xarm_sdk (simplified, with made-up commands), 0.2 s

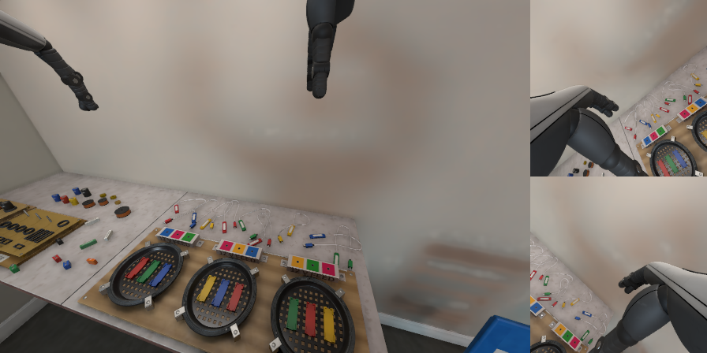R 467 -2 538, 0 0 -100, 100 0 0, 96, tips 15 -12 123, 21 106 124, 4 106 125. L 378 376 510, 0 0 -100, -100 0 0, 96, tips 15 12 123, 21 -106 124, 4 -106 125. Base. Head 11 30. Camera 175 16 549, 85 17 -49, 19 -98 0
right.set_servo_cartesian([466.6, -2.4, 538.0, -179.9, -0.1, 89.9])
right.set_gripper_position(850)
right.move_thumb(15.0, -12.0, 123.1)
right.move_index(21.2, 105.6, 124.3)
right.move_middle(4.0, 106.3, 125.3)
left.set_servo_cartesian([377.8, 375.6, 509.5, 180.0, 0.1, -90.0])
left.set_gripper_position(850)
left.move_thumb(15.1, 12.0, 123.1)
left.move_index(21.2, -105.7, 124.2)
left.move_middle(4.1, -106.2, 125.3)
base.move(0.0, 0.0, 0.0)
head.move(11.0, 29.7)

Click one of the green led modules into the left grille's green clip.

right.set_servo_cartesian([467.2, -1.0, 538.0, -179.8, 0.0, 89.9])
left.set_servo_cartesian([378.3, 376.6, 508.9, 179.9, 0.0, -90.0])
base.move(28.5, 49.0, -0.6)
